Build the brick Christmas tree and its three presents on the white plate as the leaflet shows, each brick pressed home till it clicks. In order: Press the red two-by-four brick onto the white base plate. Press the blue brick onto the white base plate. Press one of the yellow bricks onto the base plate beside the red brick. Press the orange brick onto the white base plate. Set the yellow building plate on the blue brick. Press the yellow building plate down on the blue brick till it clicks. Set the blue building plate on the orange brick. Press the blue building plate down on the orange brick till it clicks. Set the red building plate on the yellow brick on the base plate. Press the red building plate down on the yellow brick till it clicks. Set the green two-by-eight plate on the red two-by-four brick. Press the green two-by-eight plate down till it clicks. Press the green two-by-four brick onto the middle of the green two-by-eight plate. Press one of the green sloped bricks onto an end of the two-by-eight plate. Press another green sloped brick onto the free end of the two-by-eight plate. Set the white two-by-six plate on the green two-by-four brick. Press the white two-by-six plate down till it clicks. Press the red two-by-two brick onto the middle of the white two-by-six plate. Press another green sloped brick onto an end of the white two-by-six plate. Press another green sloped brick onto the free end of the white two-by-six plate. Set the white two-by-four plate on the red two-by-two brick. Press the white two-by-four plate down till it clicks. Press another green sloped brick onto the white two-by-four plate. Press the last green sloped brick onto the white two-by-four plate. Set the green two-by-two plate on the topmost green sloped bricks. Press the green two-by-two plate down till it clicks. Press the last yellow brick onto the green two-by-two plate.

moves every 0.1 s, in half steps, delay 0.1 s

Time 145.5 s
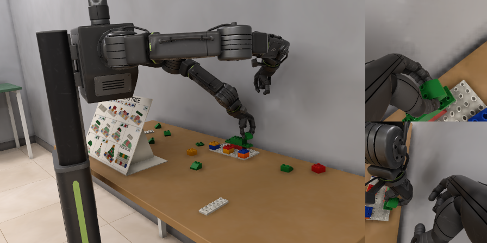C515 R569566569500600500480500598028t513511590i513567591m505537562r492534555l482533550e533513488 L557610587500600500423500436026t513481604i520442605m506442605r491464547l482465543e488532618

L490520497
L490524499
L494524504
L496520504
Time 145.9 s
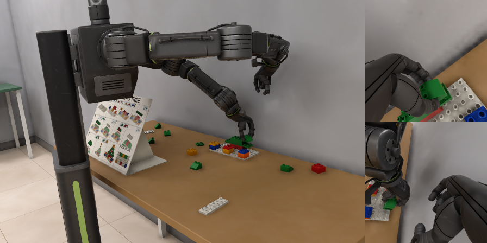C515 R569566569500600500480500598028t513511590i513567591m505537562r492534555l482533550e533513488 L556613587502600499424501435026t513481604i520442605m506442605r491464547l482465543e487534618

L498514506
L500510504
L500508504
L502506504
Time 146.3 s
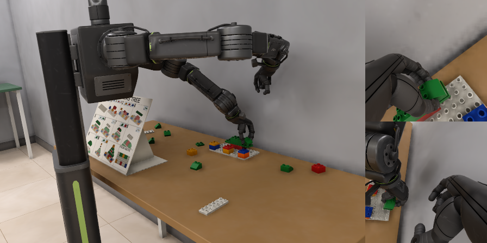C515 R569566569500600500480500598028t513511590i513567591m505537562r492534555l482533550e533513488 L557616588502600499424501435026t513481604i520442605m506442605r491464547l482465543e487536617

L500506502
hold
L498504500
hold
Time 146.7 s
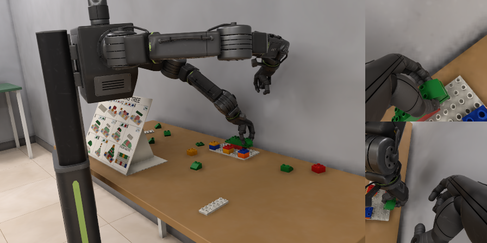C515 R569566569500600500480500598028t513511590i513567591m505537562r492534555l482533550e533513488 L557616588502600499424501435026t513481604i520442605m506442605r491464547l482465543e487536617

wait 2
L498506500t503469488i499516494m499515494
L498510500t504468487m499516494
L498514500i498516494
L498516500t504467487
L498518500
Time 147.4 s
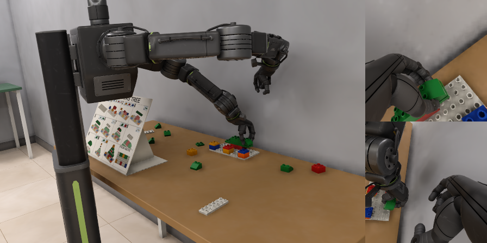C515 R569566569500600500480500598028t513511590i513567591m505537562r492534555l482533550e533513488 L557617588502600499424501435025t513481604i520443605m506442605r491464547l482465543e487537616

L498516500
hold
hold
hold
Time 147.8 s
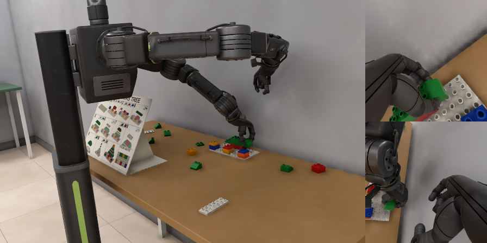C515 R569566569500600500480500598028t513511590i513567591m505537562r492534555l482533550e533513488 L557617588503600499424501435025t512481604i520443605m506443605r491464547l482465543e487537616

L498512500t503475492i499512497m499512496
L496506500t501491498i500504499m500504499
L496502500t500501500i500499500m500499500
L498498500t500501500i500499500m500499500
L498488500t500501500i500498500m500498500
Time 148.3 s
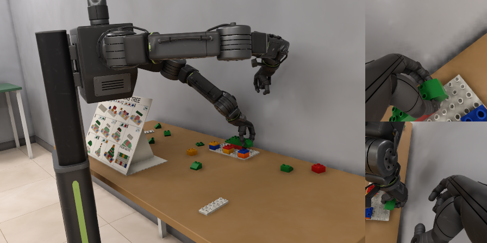C515 R570566569500600500480500598028t513511590i513567591m505537562r492534555l482533550e533513488 L557618588502600499424501435029t512483604i520441605m506441605r491464547l482465543e487538616

L496476500t500501500i500498500m500498500
L496462500t500505500i500494500m500494500r500501501l500501501
L492456506t500510500i500489500m500490500r501502503l500500502
L474462529t500511500i500487500m499488500r500500504l500501503
